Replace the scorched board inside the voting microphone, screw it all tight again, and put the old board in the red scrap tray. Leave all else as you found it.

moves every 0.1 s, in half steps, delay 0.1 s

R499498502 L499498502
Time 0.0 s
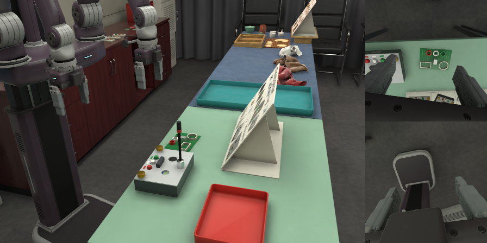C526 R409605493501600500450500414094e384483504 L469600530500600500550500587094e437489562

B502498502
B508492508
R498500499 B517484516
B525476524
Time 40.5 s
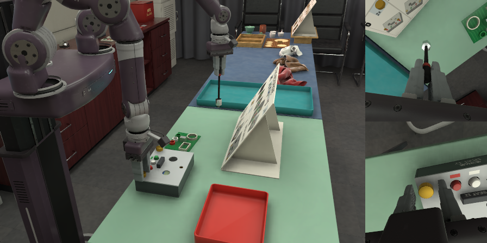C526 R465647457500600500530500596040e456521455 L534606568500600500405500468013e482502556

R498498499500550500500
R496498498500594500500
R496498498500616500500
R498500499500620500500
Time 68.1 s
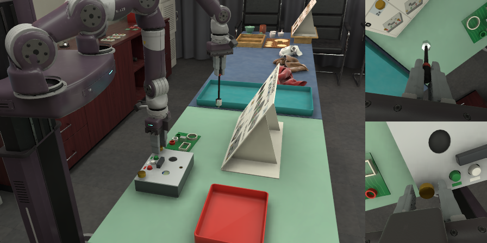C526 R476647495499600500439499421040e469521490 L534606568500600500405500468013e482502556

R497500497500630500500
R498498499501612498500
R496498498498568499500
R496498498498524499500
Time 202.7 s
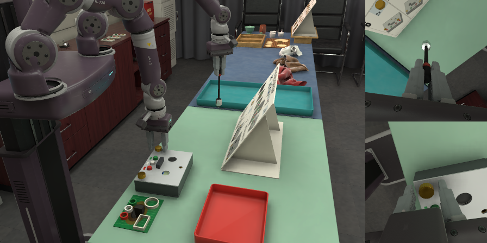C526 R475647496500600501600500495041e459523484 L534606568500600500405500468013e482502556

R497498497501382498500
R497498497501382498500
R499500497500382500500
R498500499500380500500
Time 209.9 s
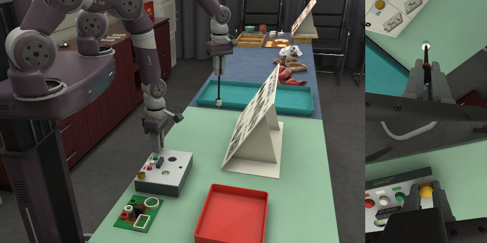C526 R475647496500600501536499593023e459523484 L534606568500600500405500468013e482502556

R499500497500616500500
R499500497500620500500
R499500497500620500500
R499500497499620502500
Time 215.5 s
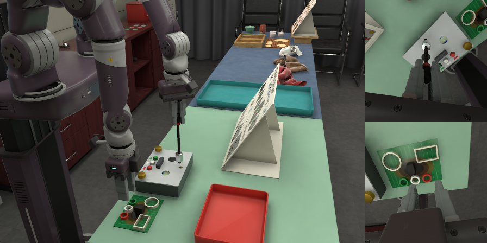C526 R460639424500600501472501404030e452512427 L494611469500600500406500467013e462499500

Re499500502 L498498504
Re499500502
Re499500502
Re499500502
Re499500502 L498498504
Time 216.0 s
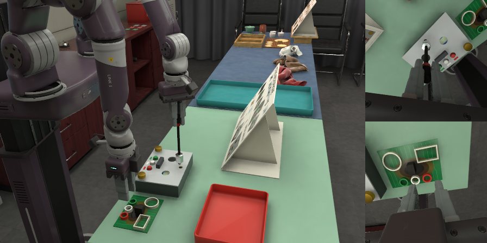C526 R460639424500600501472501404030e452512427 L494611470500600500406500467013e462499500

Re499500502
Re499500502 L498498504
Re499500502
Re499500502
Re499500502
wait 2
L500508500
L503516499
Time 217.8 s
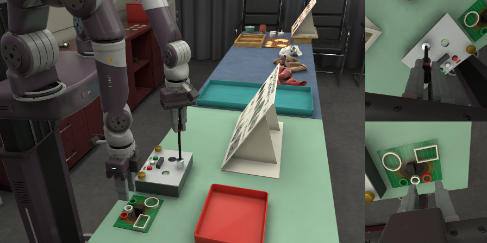C526 R460639424500600501472501404030e452512427 L494616469500600500406500467013e464502499

L497498503500550500500
L497498503500594500500
L497498503500614500500
L497498503499618502500
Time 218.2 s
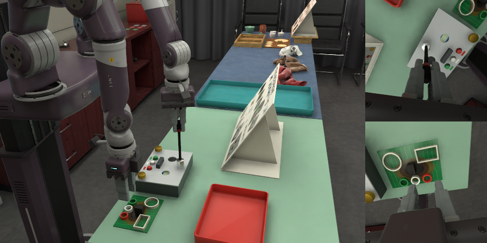C526 R460639424500600501472501404030e452512427 L494616469500600500401500513013e464502499

L497498503499620502500
L497498503499620502500
L497498503499618502500
L497498503499618502500
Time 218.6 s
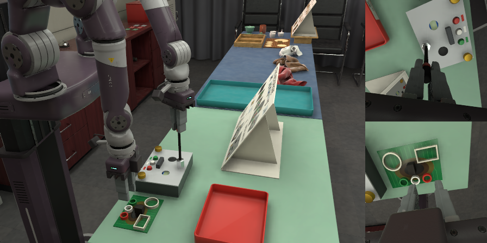C526 R460639424500600501472501404030e452512427 L494616469500600500448500586013e464502499

L496498505499620502500
L496498505500620500500
L496498505500618500500
L496498505500620500500
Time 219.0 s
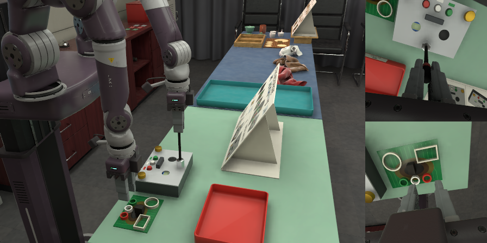C526 R460639424500600501472501404030e452512427 L494616469500600500535500594013e464502499

L496498505502620501500
L496498505502620501500
L498498506502618501500
L498498506502618501500
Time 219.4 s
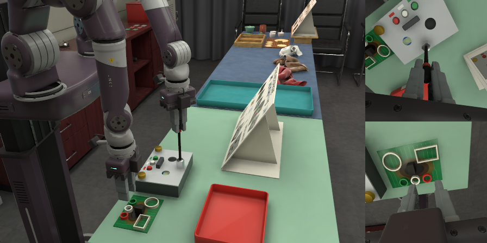C526 R460639424500600501472501404030e452512427 L494616469500600500595500531013e464502499

L498498506500618500500
L498498506500620500500
L498498506502620501500
L498498506502620501500
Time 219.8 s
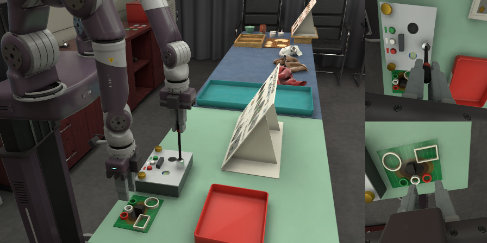C526 R460639424500600501472501404030e452512427 L494616469500600500584500446013e464502499

L498500506500620500500
L498500506500620500500
L498500506500618500500
L498500504500610500500
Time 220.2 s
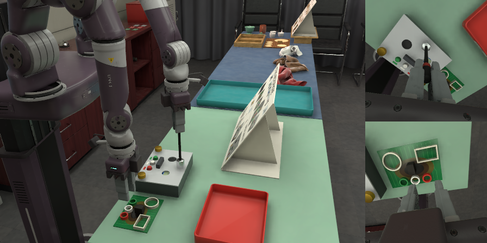C526 R460639424500600501472501404030e452512427 L494616469500600500510500401013e464502499

L498500504500570500500
hold
L498498504500504500500
hold
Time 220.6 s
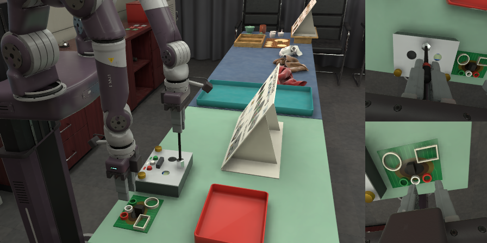C526 R460639424500600501472501404030e452512427 L494616469500600500468500405013e464502499

hold
L498500504500500500517
hold
hold
hold
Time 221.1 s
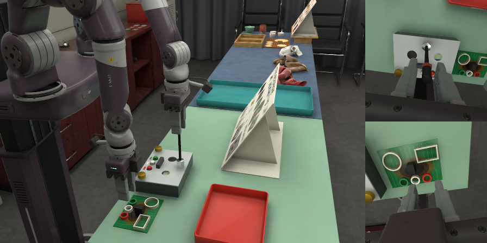C526 R460639424500600501472501404030e452512427 L494616469500600500468500405030e464502499

L497498501500490500500
L497498501500450500500
L499498502500406500500
L498498504500384500500
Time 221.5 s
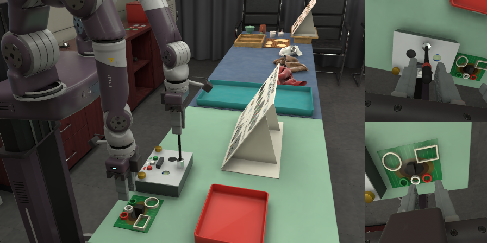C526 R460639424500600501472501404030e452512427 L494616469500600500493500400030e464503499

L498498504500380500500
L499498502500382500500
L499498502500382500500
L497498501500380500500
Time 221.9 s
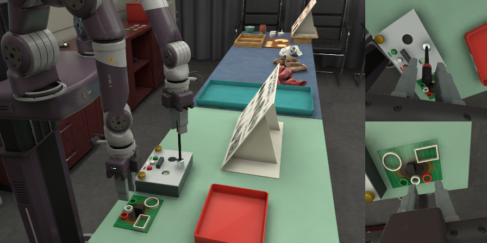C526 R460639424500600501472501404030e452512427 L494616469500600500573500432030e464503499

L497498503500380500500
L497498503500380500500
L499498502500380500500
L499498502500382500500
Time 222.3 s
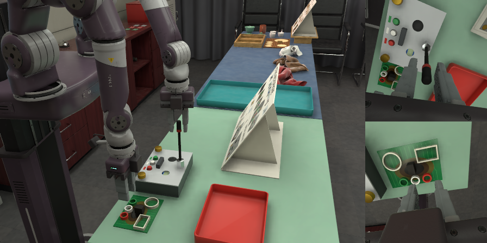C526 R460639424500600501472501404030e452512427 L494616469500600500599500515030e464502499

L499498502500382500500
L497498503500380500500
L497498503500380500500
L499498502500382500500
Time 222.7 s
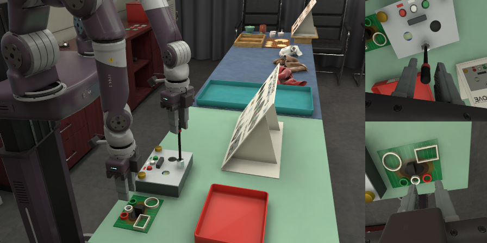C526 R460639424500600501472501404030e452512427 L494616469500600500550500587030e464502499

L499500502500382500500
L499500502500380500500
L497498501500380500500
L497498501501380498500
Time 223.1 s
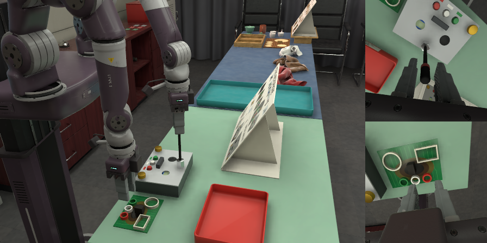C526 R460639424500600501472501404030e452512427 L494616469499600501463499593030e464503499

L498498504501382498500
L498498504498382499500
L499498502498380499500
L497498501500380500500
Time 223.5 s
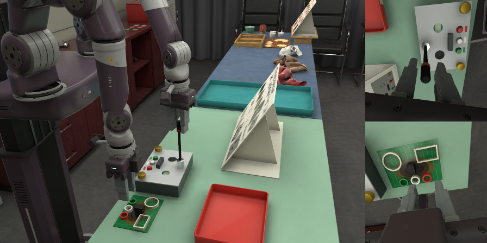C526 R460639424500600501472501404030e452512427 L494616469500600500405500530030e464503499

L497498501500390500470
L499498502500432500500
L498498504500476500500
hold
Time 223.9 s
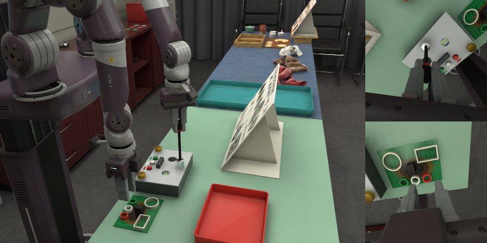C526 R460639424500600501472501404030e452512427 L494616469499600500406500467013e464503499

L497498503500508500500
L497498503500550500500
L497498503500594500500
L497498503500616500500
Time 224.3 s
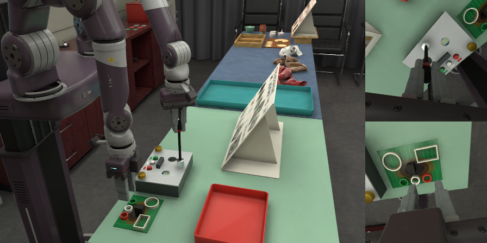C526 R460639424500600501472501404030e452512427 L494616469500600500400500491013e464502499

L497498503500620500500
L497498503500620500500
L497498503500620500500
L497498503500620500500
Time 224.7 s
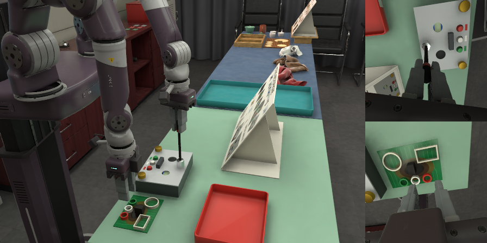C526 R460639424500600501472501404030e452512427 L494616469500600500430500572013e463502499

L497498503500620500500
L496498505500620500500
L496498505499620502500
L496500505499620502500
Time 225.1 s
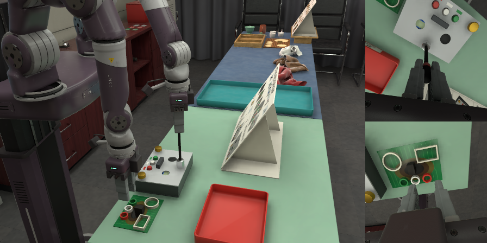C526 R460639424500600501472501404030e452512427 L494616469500600500513500599013e464502499

L496500505500618500500
L496498505500620500500
L496498505500620500500
L496498505502620501500
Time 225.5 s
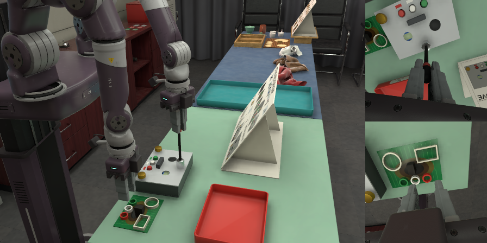C526 R460639424500600501472501404030e452512427 L494616469500600500585500552013e464503499

L496498505500620500500
L498498506500620500500
L498498506500620500500
L498498506500620500500
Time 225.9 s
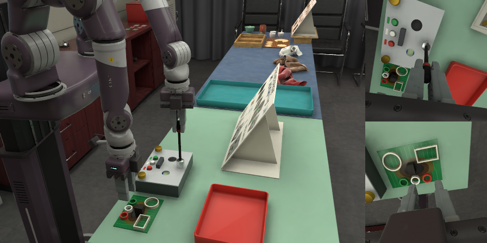C526 R460639424500600501472501404030e452512427 L494616469500600500594500466013e464503499

L498498506500618500500
L498498506500620500500
L498498506500620500500
L498498506500618500500
